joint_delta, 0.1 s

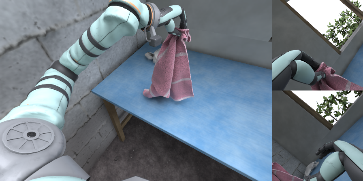R joints 28 86 -59 119 59 48 78, 433 -228 999, 17 97 17, 99 -17 0, 56, tips 13 5 104, 18 74 105, 3 73 105. L joints 56 61 -15 124 71 -81 62, 539 175 1177, 54 -23 -81, -75 31 -58, 2, tips 16 -35 104, 18 -50 107, 5 -48 105. Torso joints 240. Base. Head 34 41. Camera 129 47 1364, 53 42 -74, 56 -83 -7

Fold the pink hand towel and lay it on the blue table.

R500500500500500500500501t500500500i500500500m500499500 L546470483482486503497498t504463475i498533482m499514492
